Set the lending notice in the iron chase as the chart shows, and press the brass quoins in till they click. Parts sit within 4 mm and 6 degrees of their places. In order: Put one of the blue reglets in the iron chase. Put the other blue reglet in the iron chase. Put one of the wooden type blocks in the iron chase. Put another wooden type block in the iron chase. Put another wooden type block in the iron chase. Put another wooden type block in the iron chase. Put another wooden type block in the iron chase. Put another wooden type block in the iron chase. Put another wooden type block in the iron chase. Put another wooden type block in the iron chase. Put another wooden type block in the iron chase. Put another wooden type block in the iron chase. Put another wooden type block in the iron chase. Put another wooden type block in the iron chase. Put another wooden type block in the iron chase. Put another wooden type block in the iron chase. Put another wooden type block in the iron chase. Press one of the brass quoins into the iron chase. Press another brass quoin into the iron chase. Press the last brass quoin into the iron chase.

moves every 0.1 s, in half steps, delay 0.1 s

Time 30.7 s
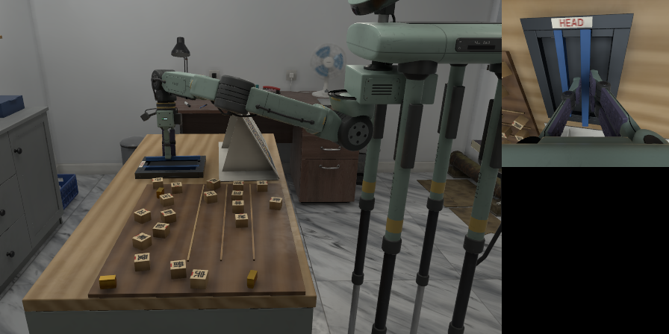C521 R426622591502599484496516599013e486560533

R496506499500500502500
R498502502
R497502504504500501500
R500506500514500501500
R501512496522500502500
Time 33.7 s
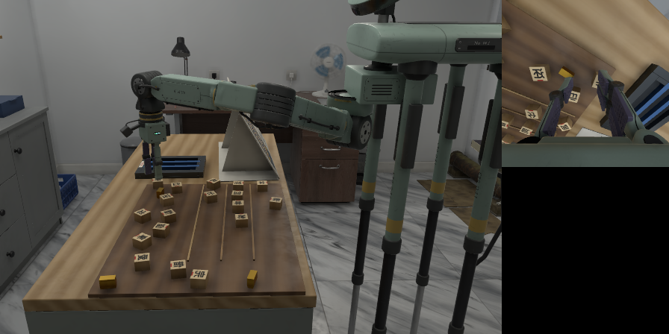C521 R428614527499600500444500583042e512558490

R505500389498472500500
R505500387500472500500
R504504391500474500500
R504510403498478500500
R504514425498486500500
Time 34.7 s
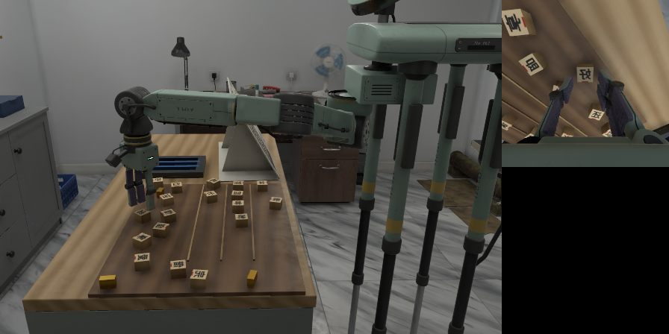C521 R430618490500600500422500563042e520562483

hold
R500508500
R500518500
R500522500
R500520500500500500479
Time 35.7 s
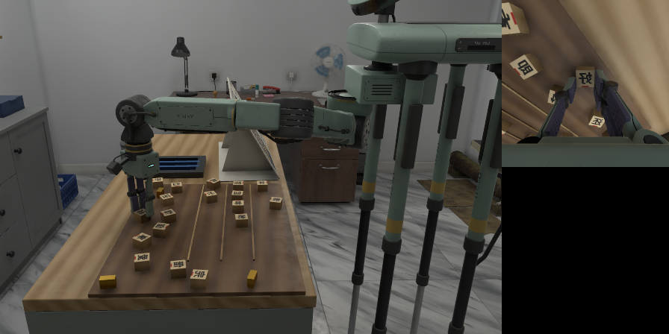C521 R430623490500600500422500563029e520564482

hold
hold
R500486500
R499470504
R496452524500510500500
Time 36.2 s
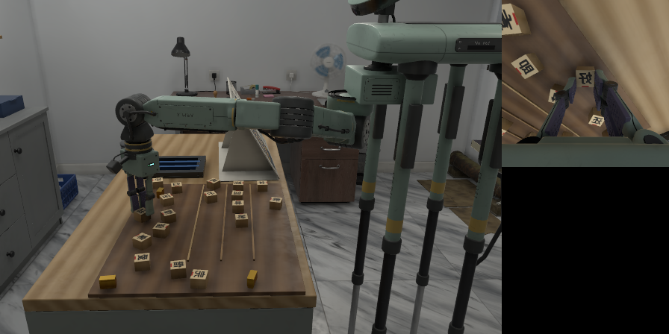C521 R430620490500600500422500563029e520562483

R490448551500520500500
R487460579498526498500
R484480597496530497500
R481494608496532497500
R482500606496532497500
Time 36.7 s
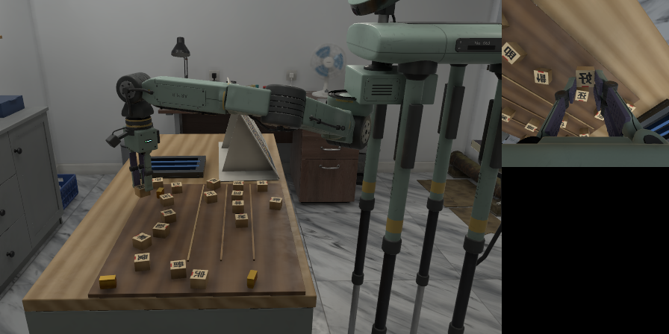C521 R426612510501600498438502579029e513558490

R483500609498532498500
R482500605498532498500
R482500606498532500500
R481500608496532499500
R483500609496532499500
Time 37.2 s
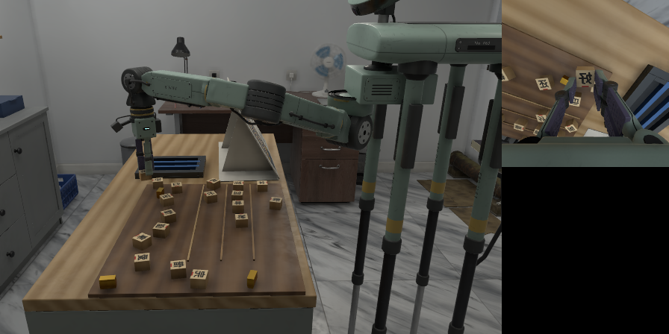C521 R421612541502600494466506594029e502557502

R483500609496534499500
R482502605496532499500
R482502606496532499500
R483506599496526499500
R486512583498520502500
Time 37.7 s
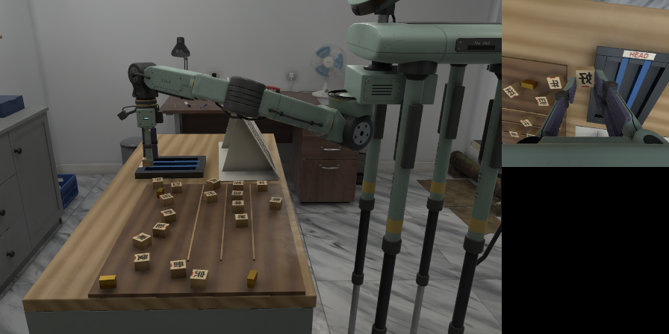C521 R417612565501600490491510599029e491559520

R490518553
R495520528500504500500
R498514510
hold
hold
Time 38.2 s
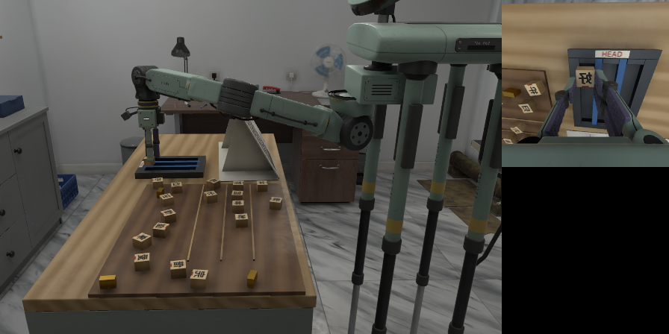C521 R416616573501599490496510599029e488561525

hold
hold
R500512498
R500524500
R501524504
R501516506
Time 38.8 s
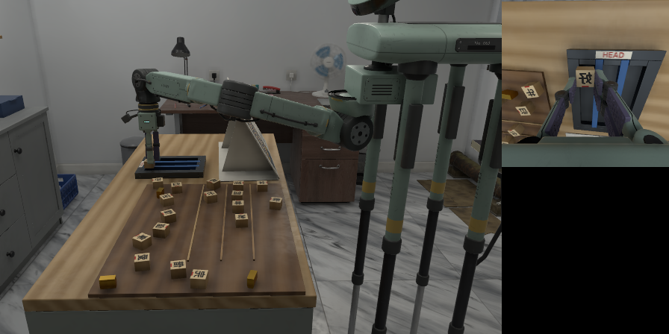C521 R416619573501599490495510599029e488562525

R500512502506500501500
R499514496514500501500
R497514495516500501490
R497512495512500500510
R498506498506500501504
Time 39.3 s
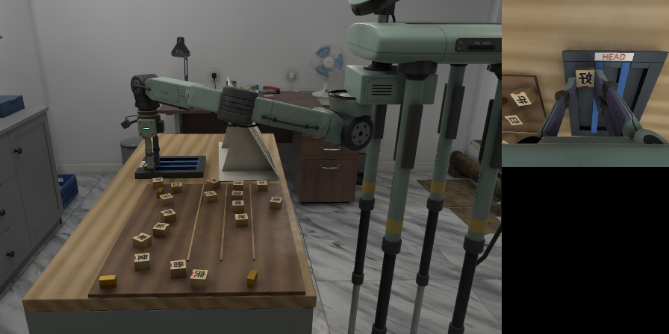C521 R416622573500600499495501600029e488565520

R498504498
hold
R500502500
hold
hold
hold
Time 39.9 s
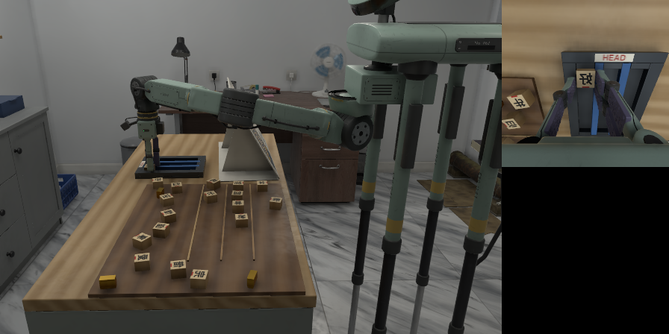C521 R416623573500600499495501600033e489565519

hold
R500484500
R501468494
R510456467502494500500
R521460433500486500509
R528474408500480500500
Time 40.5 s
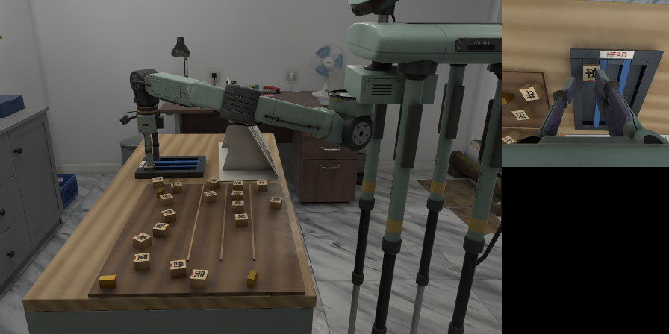C521 R418616566499600500491500600033e492561515

R529490400500478498500
R530504398500480498500
R527510411500484500500
R517516440500490500500
R510518467
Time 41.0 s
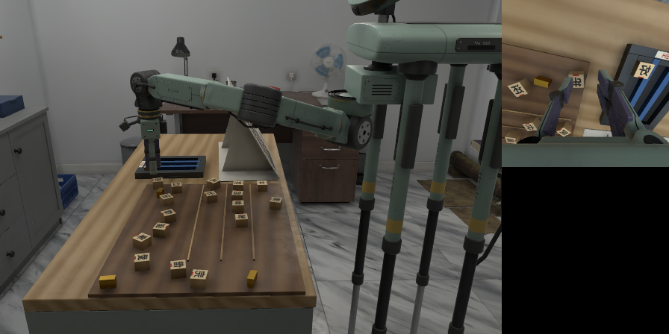C521 R424616543499600500475500597042e503560498

R504514491
hold
hold
hold
R500508500
R500518500
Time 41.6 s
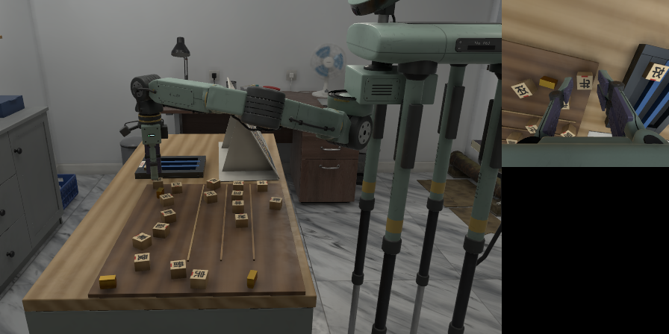C521 R425618542499600500475500597042e504561498

R500524500
R500520500500500500479
R500514498
hold
R500502500
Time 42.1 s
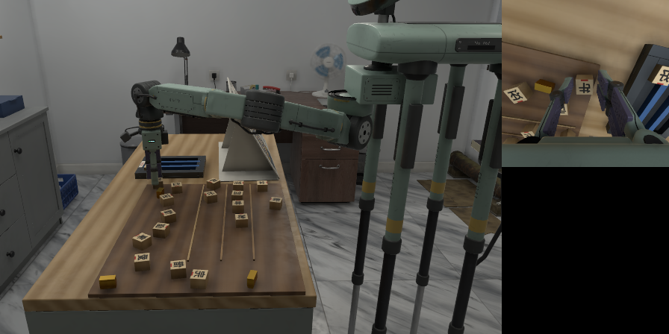C521 R425623542500600500475500597036e504563497

hold
hold
hold
hold
R500488500500504500500
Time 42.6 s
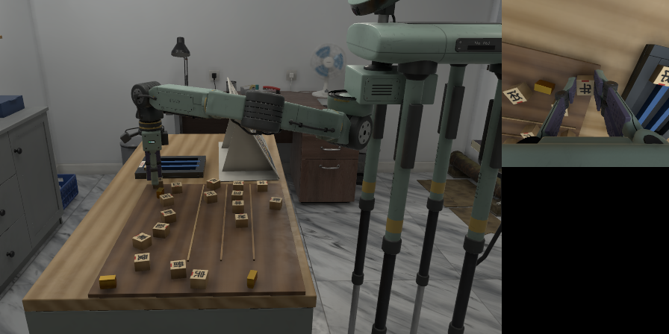C521 R425623542500600500475500597029e504563497

R500476500500508500500
R500472500500520500500
R500480500500528500500
R500490500500522500500
hold
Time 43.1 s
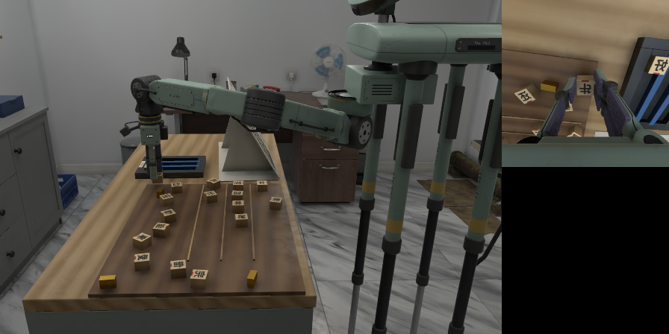C521 R425618542499600500490500600029e504561497

hold
hold
R500494500500516498500
R500490502500532498500
R499486504502540500500
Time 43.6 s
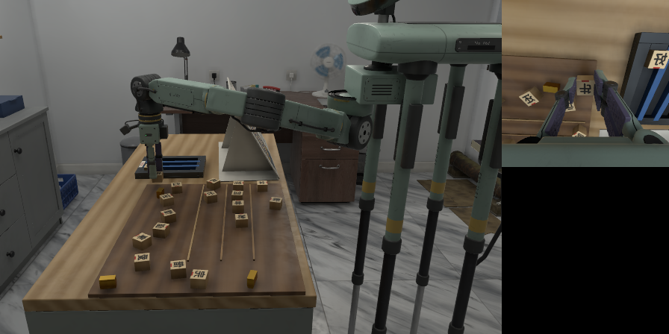C521 R425617542500600500499500600029e503562498

R499488508502540500500
R500488508502540500500
R500490512500540500500
R500492512500538500500
R499494514502538498500
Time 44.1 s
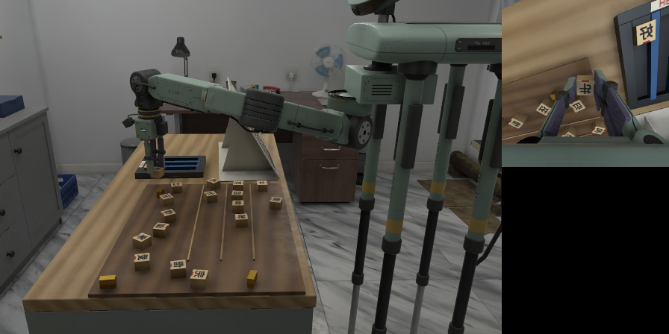C521 R425614544500600501535499594029e502562498

R499496514502540498500
R499496514502540500500
R499496514500540500500
R499496514500540498500
R499498514500540498500
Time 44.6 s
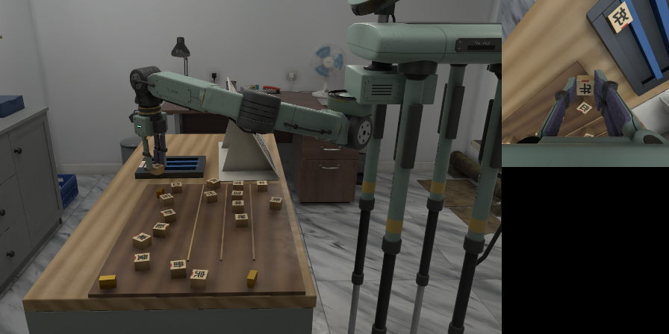C521 R425613548501600502565498576029e500564500

R499498514500538500500
R500498512502538500500
R501498515502538498500
R499498514500538498500
R499498514500540500500
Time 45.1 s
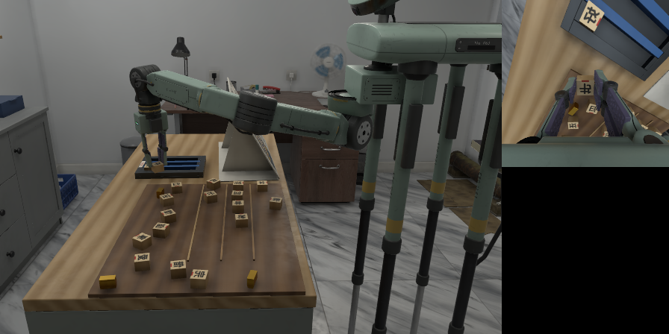C521 R425612551503600502588496548029e498565503

R499498514500540500500
R501500515500540498500
R499500516500540498500
R499500514500538498500
R499498514500540498500
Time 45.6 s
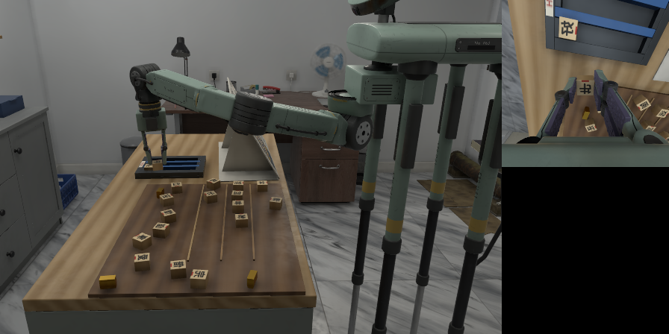C521 R425612555505600501599495514029e496566506

R499500514500540498500
R499500516500540500500
R499500514500538500500
R500500512500538500500
R499500514498538498500
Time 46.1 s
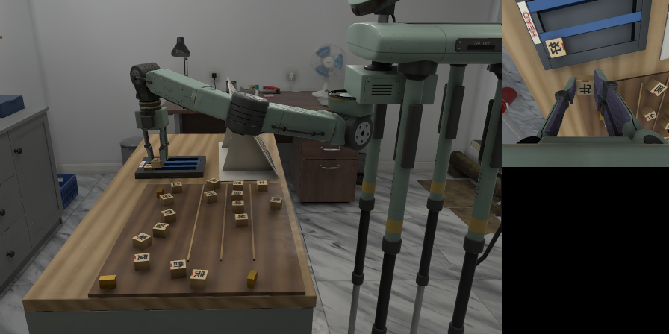C521 R424612559506600499598494479029e494567508

R501500515498540498500
R501500515498540500500
R499500514500540500500
R499500516500540498500e497486514
R499502514500540498500e497482514
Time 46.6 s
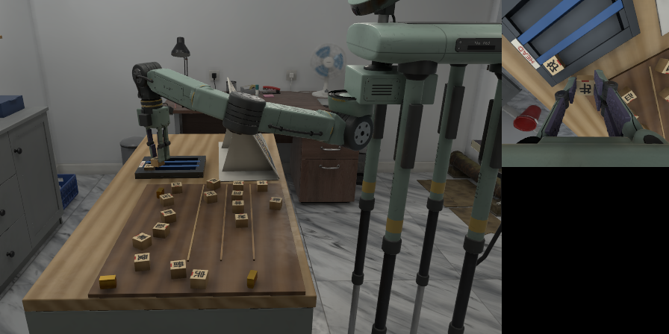C521 R425612563506600496582493443029e492566512

R500500512498538500500
R500500512498540500500
R499500514500538500500
R499502516500540500500
R499502514498540500500
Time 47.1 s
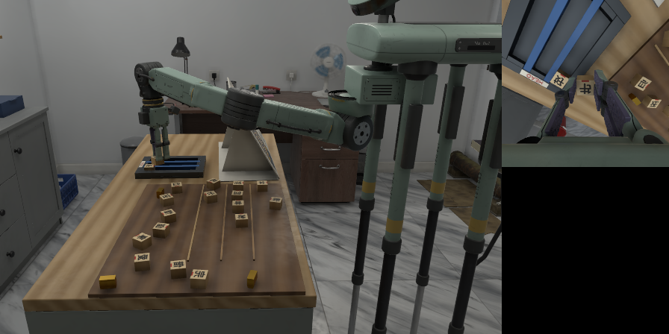C521 R424612566505600494560492420029e491565514

R499502514498540500500
R499502514498540500500
R499502514500540498500
R499504514498538498500
R499506514498538500500
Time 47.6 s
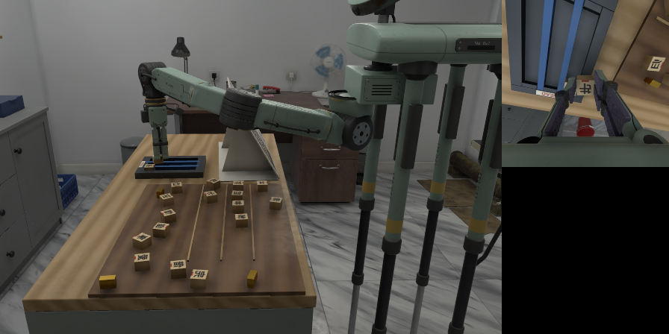C521 R424613570503600491527491404029e490566517

R499508516498536502500
R499512514500526500500
R500516512500514500500
R499514508
hold
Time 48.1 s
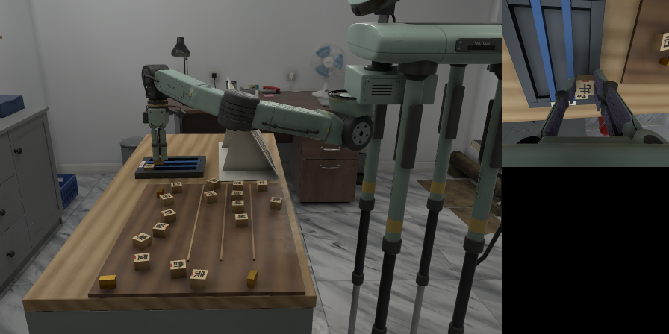C521 R424616573501599489505489401029e489567518

hold
hold
R500512500
R500524500
R501524504
R501514506502500500500
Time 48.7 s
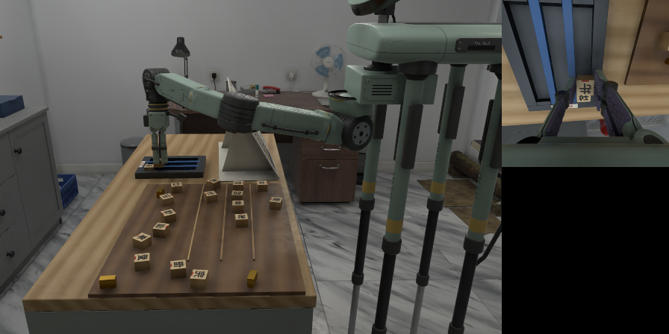C521 R424619573501599489505489401029e488569518

R500512502508500500500
R497514495514500501500
R495514495516500501500
R495510495512500500510
R498508498506500499504
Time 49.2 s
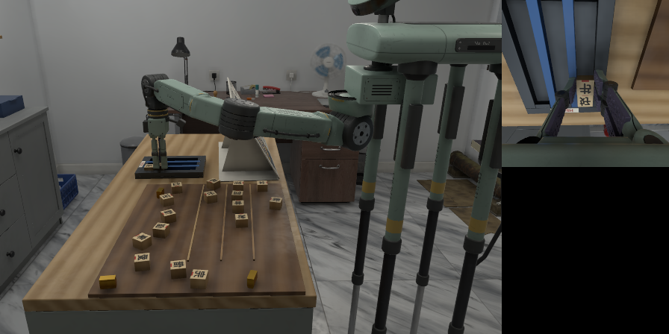C521 R423622573500600498505498400029e490573513

hold
R500502500
hold
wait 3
R500486500
R503470496
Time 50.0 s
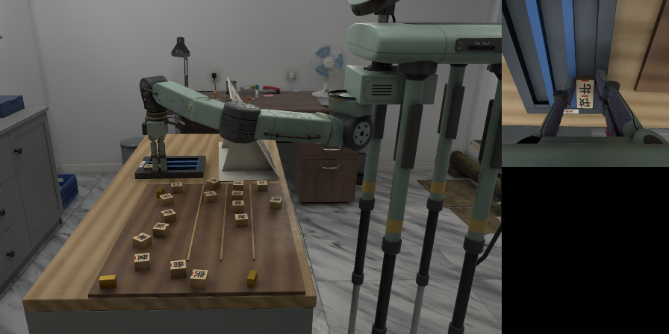C521 R423623573501600500505500400033e490573513

R516458481500490500500
R530458461500478500509
R541470447500468500500
R543486443500464500500
R546496441500462500500
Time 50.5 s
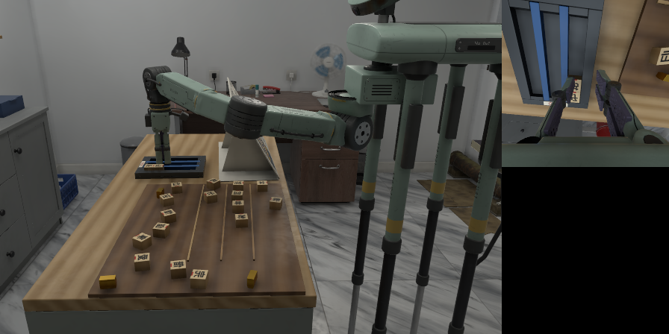C521 R430614565500600500521500402042e497568503

R546500441500462498500
R545500443500462498500
R545500445500462498500
R549500446500462498500
R551500447500462500500
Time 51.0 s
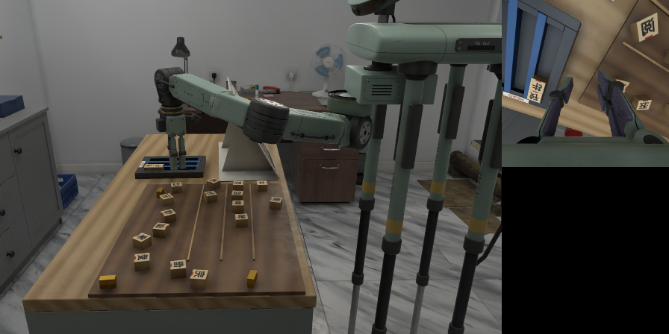C521 R441614550500600500553500415042e510567489

R554500449500462500500
R556500452500462498500
R557500456500462498500
R559500456500462498500
R561500459500462498500
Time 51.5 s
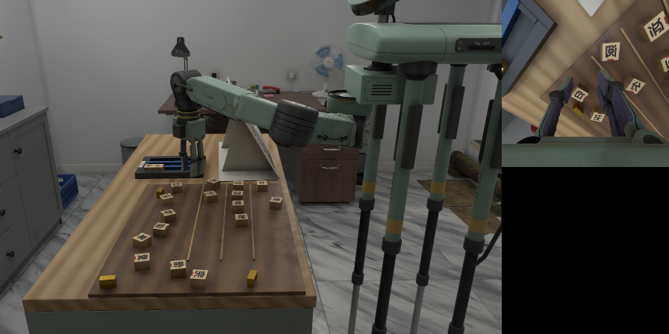C521 R456614538499600500579501438042e526565478

R562500461500462498500
R564500465500462498500
R565500468500462498500
R567502468500462498500
R568502466498462500500
